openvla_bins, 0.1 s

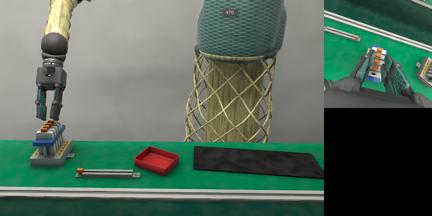R -357 18 913, -1 97 -23, -100 -1 0, 28. Base. Camera 1257, 0 -93 -37

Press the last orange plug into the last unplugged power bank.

133 123 125 128 129 128 63 128 128 128
